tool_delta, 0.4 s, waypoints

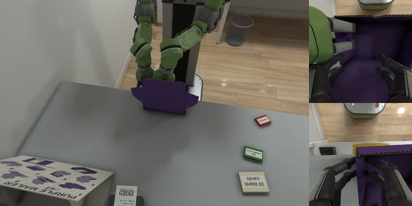R -58 808 641, 7 99 -8, 98 -8 -19, 15, tips 18 -15 144, 18 16 145, -18 15 145, -18 -14 144. L -2 748 570, -19 98 -6, 97 17 -18, 79, tips 18 48 146, 18 -48 146, -18 -48 146, -18 48 147. Base. Camera 1643, -3 82 57, 100 3 0

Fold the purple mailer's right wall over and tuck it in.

R500499501499500500486t500523488i500468483m500464480r500534481 L499491508501500501501t500499500i500500500m500499500r500500500
